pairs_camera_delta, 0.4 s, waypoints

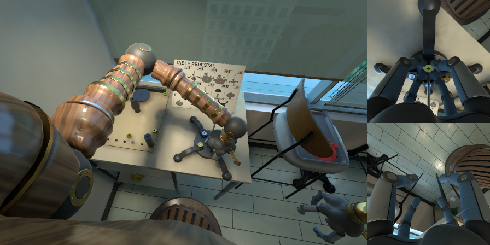R 557 394 659, 0 55 84, -95 -26 17, 80, tips 0 -50 179, 50 0 179, 0 50 179, -50 0 179. L 170 140 823, -6 43 90, -35 84 -42, 22, tips 0 21 179, 21 0 179, 0 -21 179, -20 0 178. Base. Camera 1702, 0 -55 -84

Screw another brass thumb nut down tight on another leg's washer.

R: position x=+0 y=+0 z=+0 grip=-1 thumb thumb_x=+0 thumb_y=+0 thumb_z=+0 index index_x=+0 index_y=+0 index_z=+0 middle middle_x=+0 middle_y=+0 middle_z=+0 ring ring_x=+0 ring_y=+0 ring_z=+0 | L: position x=+0 y=+2 z=+3 rotation rx=+2.9 ry=-0.9 rz=+0.6 grip=-15 thumb thumb_x=+0 thumb_y=-9 thumb_z=-4 index index_x=-14 index_y=+0 index_z=-7 middle middle_x=+1 middle_y=+14 middle_z=-7 ring ring_x=+13 ring_y=+1 ring_z=-7 | base forward=+0 left=+0 turn_left=+0.0
